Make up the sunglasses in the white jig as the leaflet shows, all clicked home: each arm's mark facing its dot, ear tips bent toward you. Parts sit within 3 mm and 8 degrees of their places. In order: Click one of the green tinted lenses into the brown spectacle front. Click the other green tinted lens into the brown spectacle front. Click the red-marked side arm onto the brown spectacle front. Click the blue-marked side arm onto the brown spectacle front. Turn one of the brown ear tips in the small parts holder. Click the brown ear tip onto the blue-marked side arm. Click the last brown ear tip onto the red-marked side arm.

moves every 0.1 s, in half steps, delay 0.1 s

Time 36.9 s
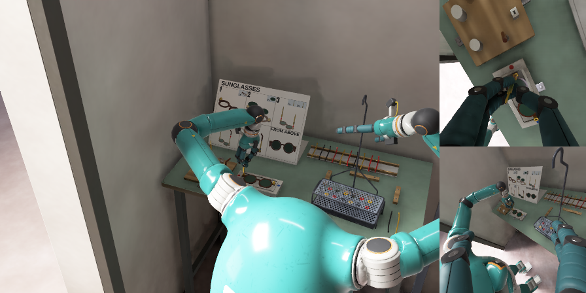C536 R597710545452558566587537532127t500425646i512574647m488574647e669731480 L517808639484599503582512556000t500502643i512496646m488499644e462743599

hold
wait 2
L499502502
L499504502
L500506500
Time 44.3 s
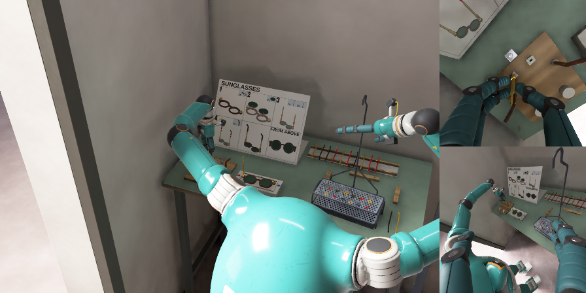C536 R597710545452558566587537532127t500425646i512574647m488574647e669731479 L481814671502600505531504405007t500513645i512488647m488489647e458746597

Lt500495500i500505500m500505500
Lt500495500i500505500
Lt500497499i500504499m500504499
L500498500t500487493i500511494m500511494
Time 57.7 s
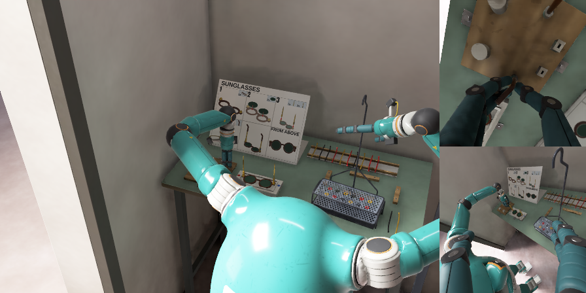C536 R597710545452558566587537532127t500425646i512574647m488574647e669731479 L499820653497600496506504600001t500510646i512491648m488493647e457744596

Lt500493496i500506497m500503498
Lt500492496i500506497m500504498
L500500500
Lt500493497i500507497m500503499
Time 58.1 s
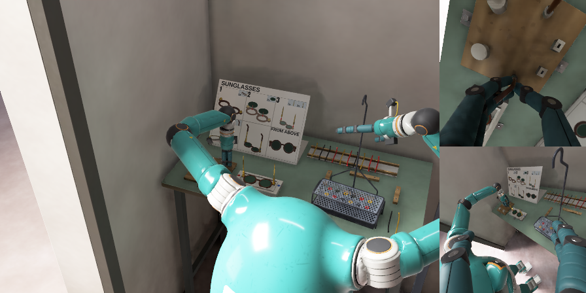C536 R597710545452558566587537532127t500425646i512574647m488574647e669731479 L499820653497600496506504600000t500508645i512492647m488496645e457744596

hold
L500496500
L500494500i500508497
hold
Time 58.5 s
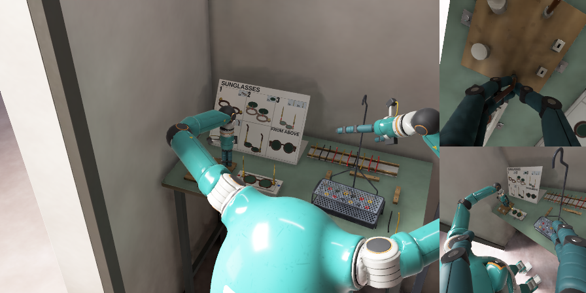C536 R597710545452558566587537532127t500425646i512574647m488574647e669731479 L499819653497600496506504600000t500508645i512491647m488497644e457744596

hold
Lt500493497
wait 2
L500502500
L500506500t500495498i500507497
Lt500498499i500502499m500501500
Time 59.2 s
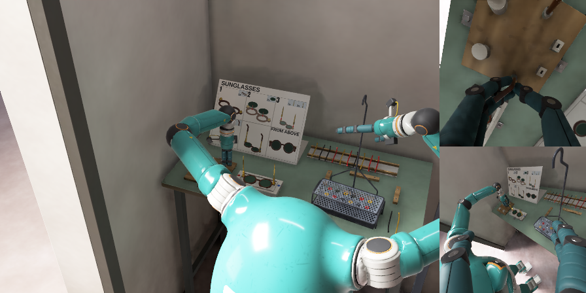C536 R597710545452558566587537532127t500425646i512574647m488574647e669731479 L499819653497600496506504600000t500508644i512491647m488497644e457744596

Lt500501500i500499500m500499500
Lt500502500i500498500m500498500
Lt500503500i500497500m500496500
Lt500504500i500496500m500495500
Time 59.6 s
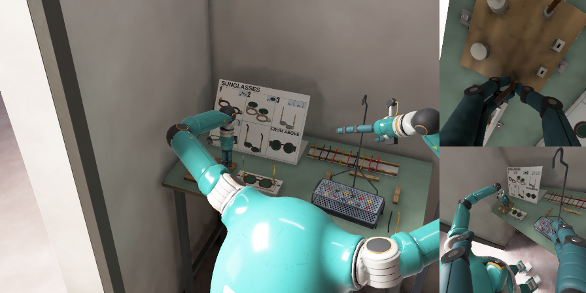C536 R597710545452558566587537532127t500425646i512574647m488574647e669731479 L499820653497600496506504600000t500510645i512489647m488496645e457744596

Lt500509500i500494500m500490501
Lt500506501m500490502
hold
Lt500501500m500496501
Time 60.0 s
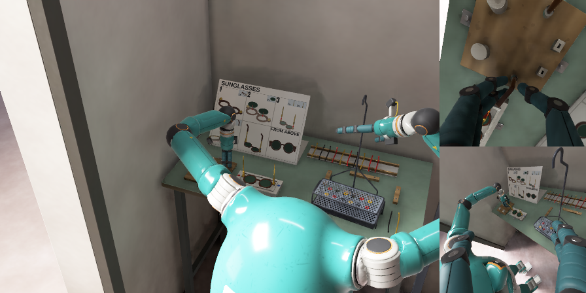C536 R597710545452558566587537532127t500425646i512574647m488574647e669731479 L499820653497600496506504600014t500517645i512484647m488488645e457744596

hold
Lm500498500
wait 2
L500500500500512500500
L499500497500524500500
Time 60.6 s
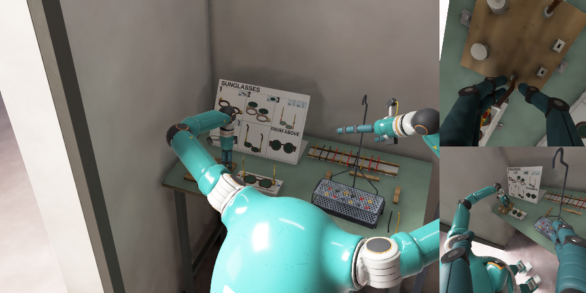C536 R597710545452558566587537532127t500425646i512574647m488574647e669731479 L499820653497600496507504600018t500518645i512483647m488483646e457744596

L499500497500530500500
L498498499500530500500t500497500i500505499m500504500
L498500499500528500500t500496500
L499500497500526500500t500496500i500505500m500504500
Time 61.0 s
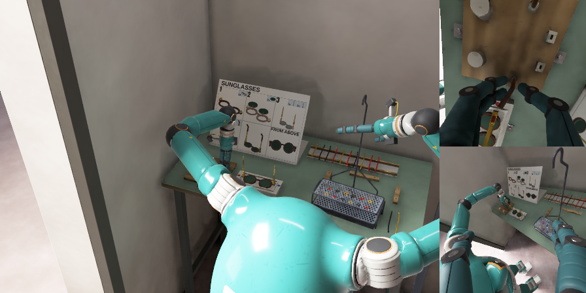C536 R597710545452558566587537532127t500425646i512574647m488574647e669731479 L499820653496600497528504596014t500516645i512485647m488484646e457744596

L499500497500516500500t500496500i500504500m500504500
Lt500496500i500504500m500504500
Lt500496500i500505500m500504500
Lt500498500i500505500m500505500
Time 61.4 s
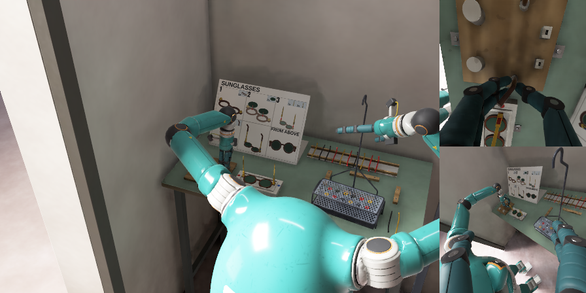C536 R597710545452558566587537532127t500425646i512574647m488574647e669731479 L499820653496600497537504593005t500512645i512490646m488489646e457744596

Lt500501500i500505500m500505500
Li500499500m500505500
Lt500496499i500502499m500501499
Lt500491497i500505498m500503498
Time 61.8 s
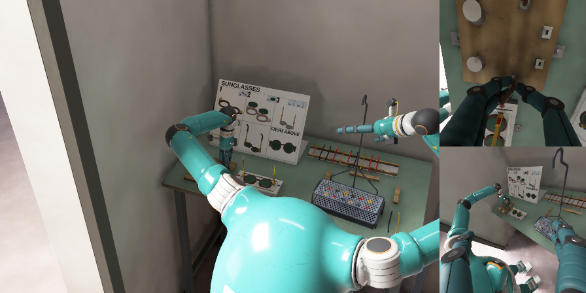C536 R597710545452558566587537532127t500425646i512574647m488574647e669731479 L499820653496600497537504593002t500512646i512492647m488494647e457744596

Lt500487495i500509496m500505497
Lt500491496m500504498
L500496500t500497499i500505498m500499501
L500482500m500498501
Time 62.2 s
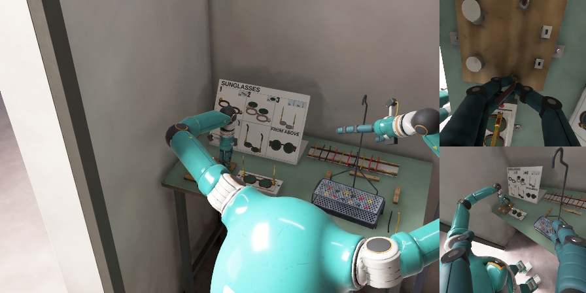C536 R597710545452558566587537532127t500425646i512574647m488574647e669731479 L499820653496600497537504593000t500508645i512492647m488498644e457744596

L500464500
L500454500
L501450498
L507446497500502500500
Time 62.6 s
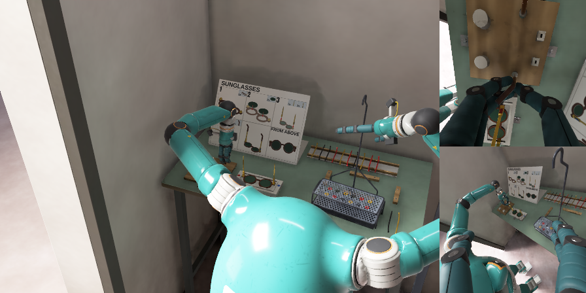C536 R597710545452558566587537532127t500425646i512574647m488574647e669730479 L499813653496600497537504593000t500509645i512492647m488496645e456742595

L517442497499506502500
L546446493499514502500t500495498i500507497m500501499e523488513
L578454485499522502500e535492519
L596460476499528502500i500508497
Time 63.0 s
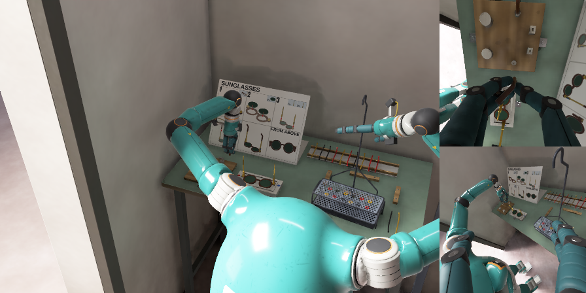C536 R597710545452558566587537532127t500425646i512574647m488574647e669731480 L506800651495600497544505590000t500509645i512492647m488496645e458738596

L601460472501532503500t500494498m500501500
L598464460499532504500
L594462448499532502500
L586462435499532502500t500494497i500509496
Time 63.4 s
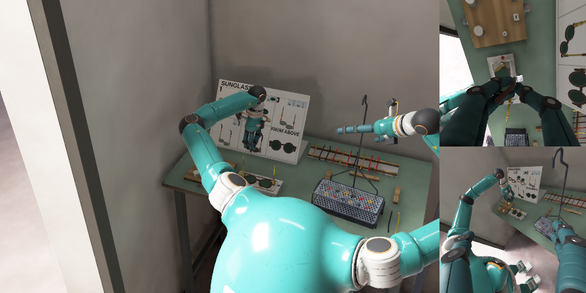C536 R597710545452558566587537532127t500425646i512574647m488574647e669731479 L527791644492600499563506577000t500508645i512492647m488497645e468738601

L575466425498532503500
L565476426498530503500
L558492433498524503500
L537514457497516501500
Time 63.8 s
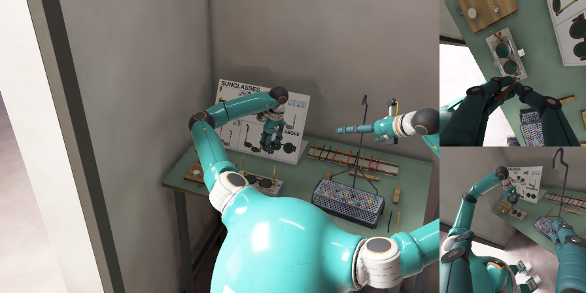C536 R597710545452558566587537532127t500425646i512574647m488574647e669731480 L543785628490599501579508561000t500508645i512492647m488497645e477738604

L514528483m500502499
L502522497
L500508500i500510496
L500500500500500500500t500494497
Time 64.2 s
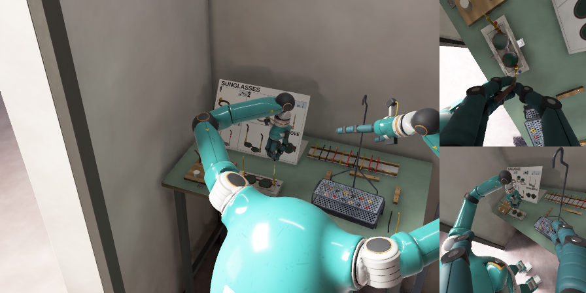C536 R597710545452558566587537532127t500425646i512574647m488574647e669731480 L546789624490599500582508557000t500508645i512492647m488497644e480739605

Lt500493497
L499502502m500502499
L501512503501494503500
L502520501499488504500
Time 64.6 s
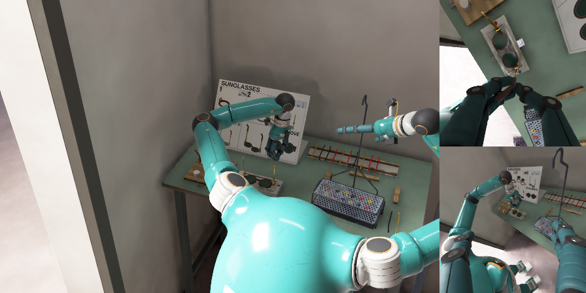C536 R597710545452558566587537532127t500425646i512574647m488574647e669731479 L546789624490599500582508556000t500508645i512492647m488498644e480740605

L502516501501492503500
hold
hold
hold
L501500498
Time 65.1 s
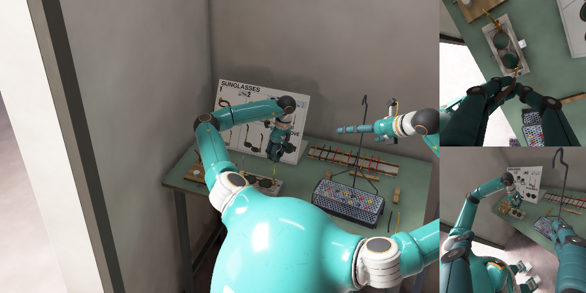C536 R597710545452558566587537532127t500425646i512574647m488574647e669731479 L547792624488599500579510561000t500508645i512492647m488498644e481741606

L501502498
L501504498
L500506500i500511495
L500506500
L502506501
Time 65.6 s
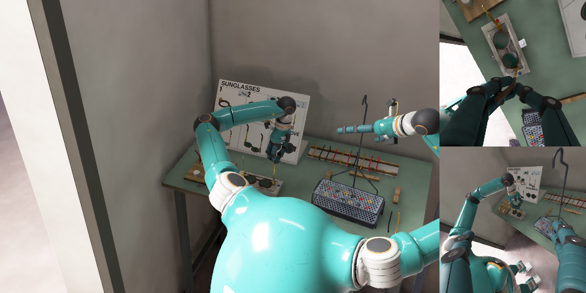C536 R597710545452558566587537532127t500425646i512574647m488574647e669731479 L547793624488599500579510561000t500508645i512492647m488498644e481741606

hold
L500502500
hold
hold
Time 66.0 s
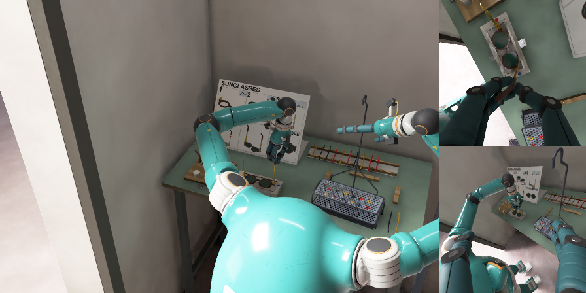C536 R597710545452558566587537532127t500425646i512574647m488574647e669731479 L547793624488599500579510561000t500508645i512492647m488498644e481741606

L500506500
L500512500
L500514500
L500516500i500511495m500502499
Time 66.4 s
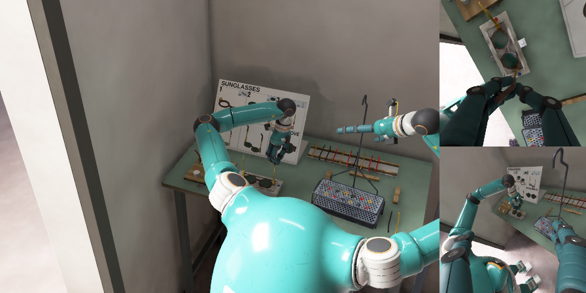C536 R597710545452558566587537532127t500425646i512574647m488574647e669731479 L547795624488599500579509561000t500508645i512493647m488498644e481742606

Lt500492497i500512495m500503499
L499508502
Lt500494497i500511495m500502499
Lt500493497m500503499
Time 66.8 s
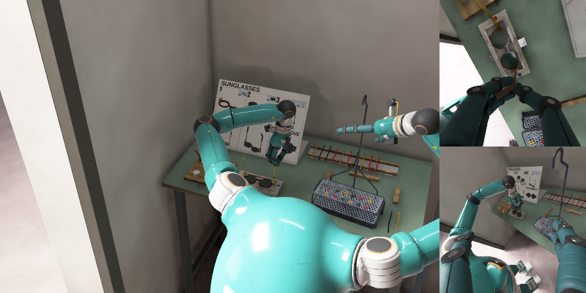C536 R597710545452558566587537532127t500425646i512574647m488574647e669731479 L547796624488599500579510561000t500507645i512493646m488498644e481743606

Lt500494497i500509496m500502499
L500500500t500498499i500503499m500501500
Lt500501500i500499500m500499500
Lt500502500i500498500m500497500
Lt500503500i500497500m500496500
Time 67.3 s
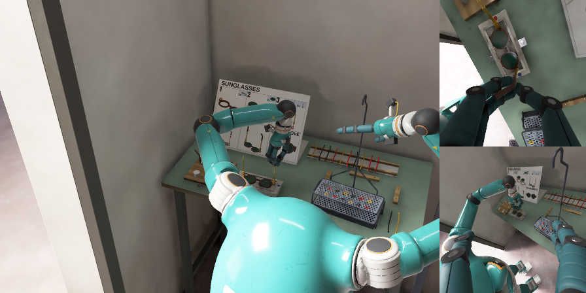C536 R597710545452558566587537532127t500425646i512574647m488574647e669731479 L547796624488599500579510561000t500509645i512491647m488498644e481743606

L500500500t500504500i500496499m500495500
Lt500507501i500494500m500492502
Lt500505501m500492502
L500500500500504500500m500493501
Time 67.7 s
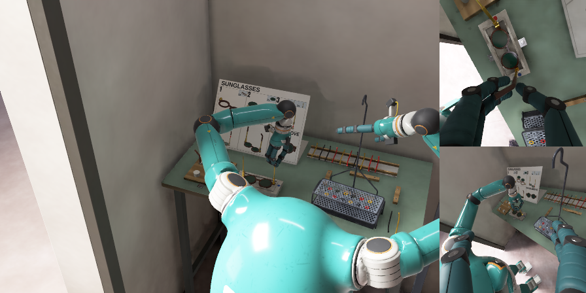C536 R597710545452558566587537532127t500425646i512574647m488574647e669731480 L547796624488599500579510561008t500514645i512487646m488491645e481743606

L499500502499522497500m500495501e494492498
L497498501497542493500t500501500
L496498502497552493500
L496498502497554493500
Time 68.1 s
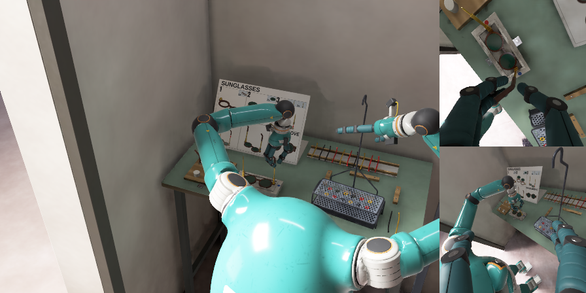C536 R597710545452558566587537532127t500425646i512574647m488574647e669731480 L547796624491600501590508542014t500516646i512485647m488485646e479742605

L496500502497554493500
L496500502499548494500
L499498502501530496500
hold
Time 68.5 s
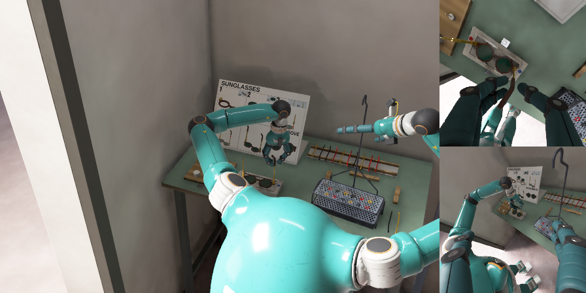C536 R597710545452558566587537532127t500425646i512574647m488574647e669731480 L546796625495600503600505507015t500517646i512485647m488485646e476742604

hold
hold
Lt500495500i500505500m500505500
L498500499
Lt500495500i500505500m500505500
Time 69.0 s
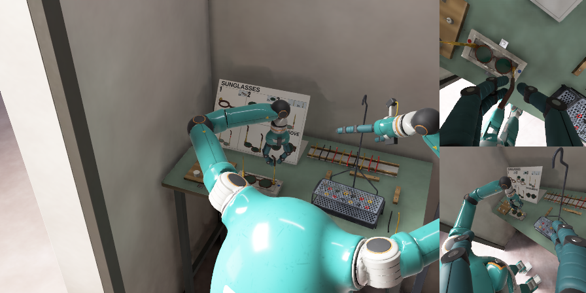C536 R597710545452558566587537532127t500425646i512574647m488574647e669731480 L546796625496600503600504505010t500514646i512487647m488487647e475741604

Lt500495500i500506500m500505500
Lt500495500i500505500m500505500
Lt500499500i500503500m500505500
Lt500494497i500505497m500503498
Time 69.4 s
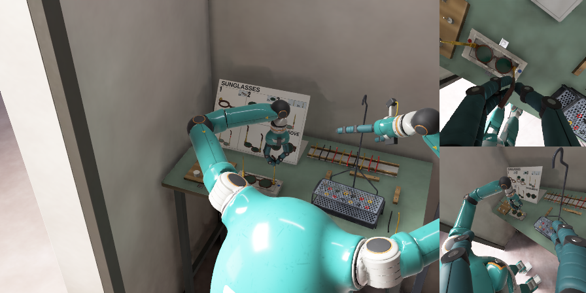C536 R597710545452558566587537532127t500425646i512574647m488574647e669731480 L546796625496600503600504505001t500510646i512491648m488493647e475741604

Lt500484491i500513493m500510494
Lt500475485i500520489m500516491
Lt500476485i500523488m500516491
Lt500479487m500513493
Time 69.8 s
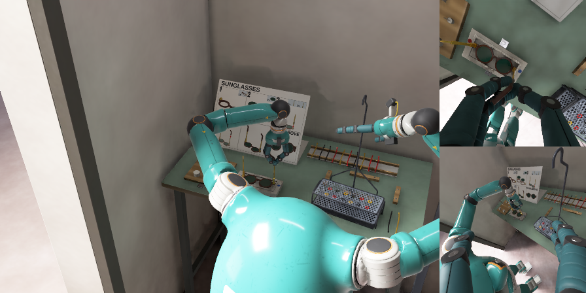C536 R597710545452558566587537532127t500425646i512574647m488574647e669731480 L546796625496600503600504505000t500505643i512491647m488500643e475741604

Li500524487
hold
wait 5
L503502499499478504500
L504502501502456508500
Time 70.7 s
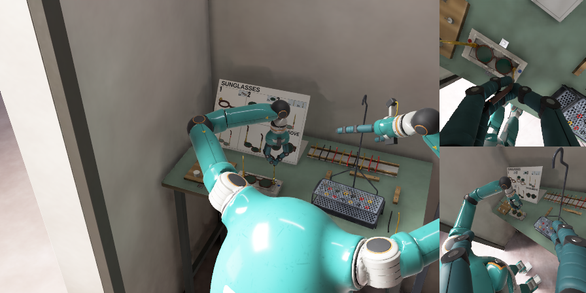C536 R597710545452558566587537532127t500425646i512574647m488574647e669731480 L546796625496600503600504505000t500505643i512491647m488500643e475741604

L504502501503450509500
L504502501503450509500
L504502501505450511500
L504502501505454511500t500480488i500525486
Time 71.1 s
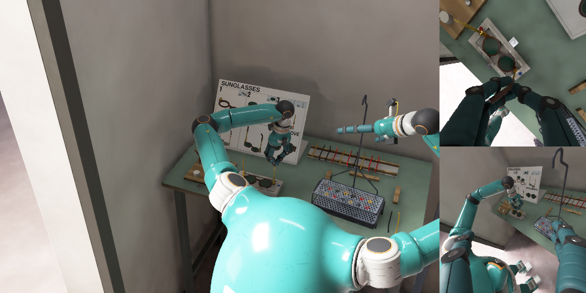C536 R597710545452558566587537532127t500425646i512574647m488574647e669731480 L546796625489599502592510539000t500505643i512491647m488500643e480742606

L503502499503472507500
hold
L500500500
hold
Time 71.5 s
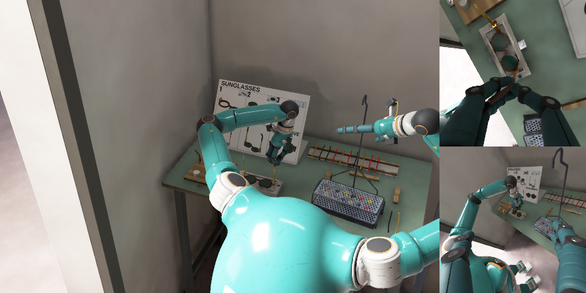C536 R597710545452558566587537532127t500425646i512574647m488574647e669731480 L547797625484599501580513559000t500505643i512491647m488500643e483743606

hold
L502504501495498504500
L503508502490496508500
L502512501493496507500t500481489
L500516500
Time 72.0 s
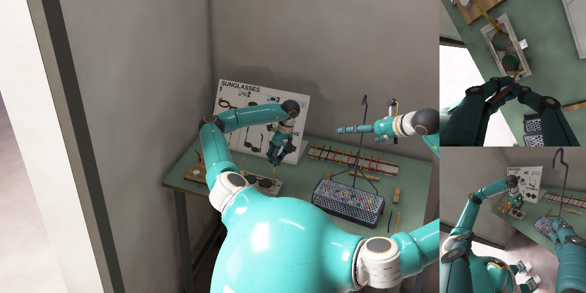C536 R597710545452558566587537532127t500425646i512574647m488574647e669731480 L547797625481598498579517559000t500505643i512491646m488500643e486743607

L497518501
L497522501
L499524502
L499520502
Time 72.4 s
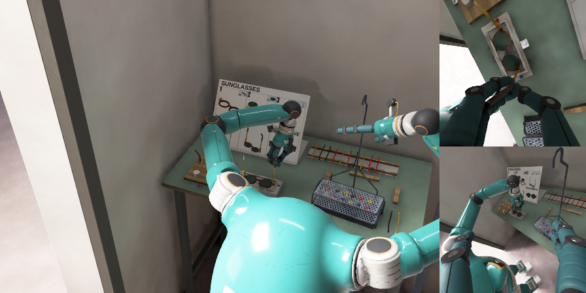C536 R597710544452558566587537532127t500425646i512574647m488574647e669731480 L547799625480598497578518560000t500505643i512491646m488500643e486744607

Lt500482490i500526486
hold
L497510501
L497502501
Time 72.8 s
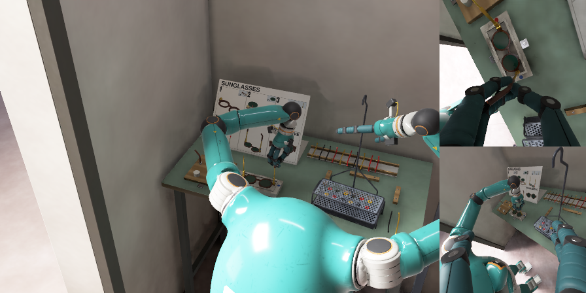C536 R597710544452558566587537532127t500425646i512574647m488574647e669731480 L547799625480598497578518560000t500504643i512491646m488500643e487744607

L497500501
L498498499
L498498499
Li500527485
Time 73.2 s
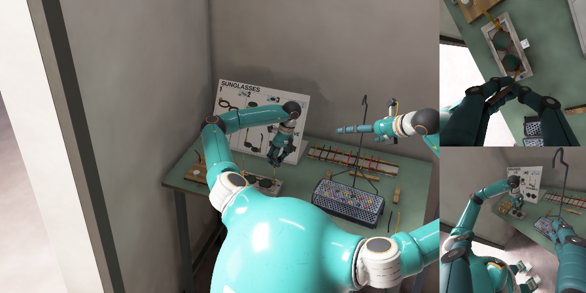C536 R597710545452558566587537532127t500425646i512574647m488574647e669731480 L547798625479598497578519560000t500505643i512492646m488501643e486744607

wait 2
L500498500
L500496500
hold
L500498500
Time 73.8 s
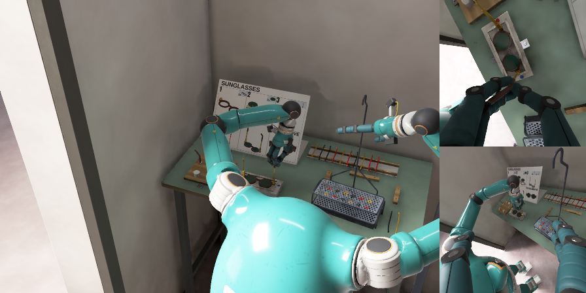C536 R597710545452558566587537532127t500425646i512574647m488574647e669731480 L547798625480598497578518560000t500505643i512492646m488501643e486744607

hold
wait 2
L502504501500498500500
L502508504t500486493i500521489m500509495
L501508503500502500500t500495498i500507497m500503499
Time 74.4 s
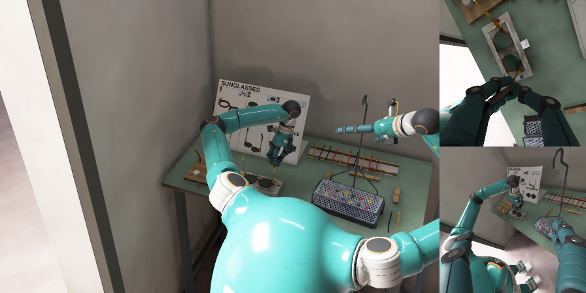C536 R597710545452558566587537532127t500425646i512574647m488574647e669731480 L547798625480598497578518560000t500505643i512492646m488501643e486744607

L499506502500506500500t500501500i500499500m500499500
L498506499500506500500t500502500i500498500m500498500
Lt500503500i500498500m500497500
Lt500504500i500497500m500496500
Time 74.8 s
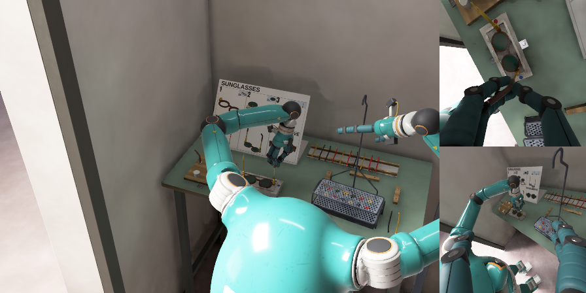C536 R597710545452558566587537532127t500425646i512574647m488574647e669731480 L547799625480598497579518558000t500507644i512489647m488499643e486744607

Lt500513501i500489499m500484502
Lt500519502i500482500m500477503
Lt500517502i500486500m500479503
Lt500510500
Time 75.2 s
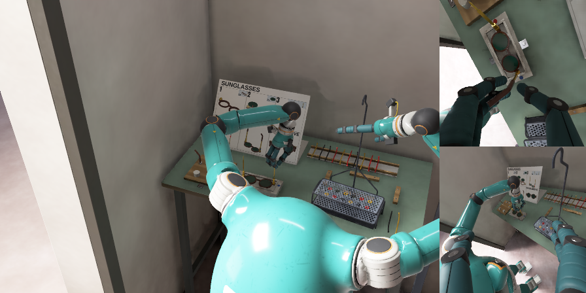C536 R597710545452558566587537532127t500425646i512574647m488574647e669731480 L547799625480598497580518558020t500519645i512479647m488485645e486744607

hold
Lt500502500m500497500
L500496500t500500501i500501500m500501500
L496476495t500496499i500504499m500504499e497480498
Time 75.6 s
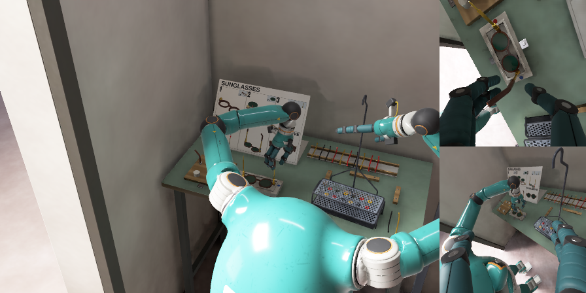C536 R597710545452558566587537532127t500425646i512574647m488574647e669731480 L547799625480598497580518558040t500529645i512471647m488473647e486744607

L491454492t500499500i500501500m500501500e492462494
L486436495502504501500t500499500i500501500e488454492
L481432504503512499500e486466493
L460456519508530496500
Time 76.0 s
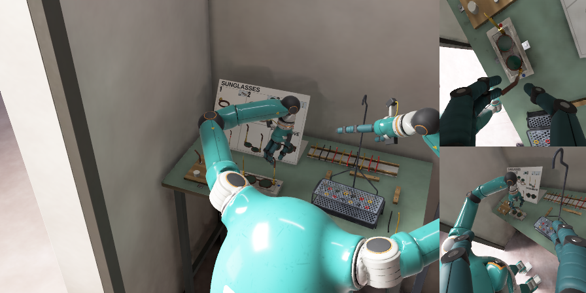C536 R597710545452558566587537532127t500425646i512574647m488574647e669730479 L545790624479598498580518557037t500527645i512473647m488474646e485738606

L436486534515550496500
L422508536518558498500
L421514538520560499500
L422516539521560502500
